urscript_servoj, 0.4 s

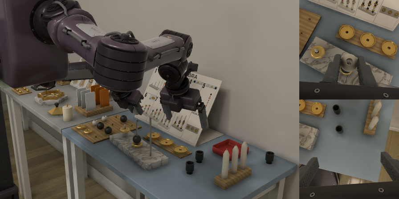R joints 116 104 -124 132 -61 -15 96, 392 -345 270, 41 13 -90, 29 -96 0, 110. L joints 28 10 -59 99 -58 -99 131, 452 -16 184, 58 17 -80, 29 -96 0, 28. Torso joints 919. Base. Camera -353 -1063 709, 60 72 -34, 77 -64 0
servoj([2.0204, 1.8189, -2.1719, 2.2972, -1.0651, -0.2601, 1.6761]) # right
rq_move(0) # right
servoj([0.4806, 0.1747, -1.0242, 1.7294, -1.0186, -1.7197, 2.2937]) # left
rq_move(189) # left
set_torso([0.919])
set_base([0.000, 0.000, 0.0000])

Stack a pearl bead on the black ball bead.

servoj([0.5535, 0.2100, -1.1410, 1.6746, -0.9835, -1.6365, 2.3717]) # left
rq_move(203) # left
set_base([0.000, 0.000, -0.0004])
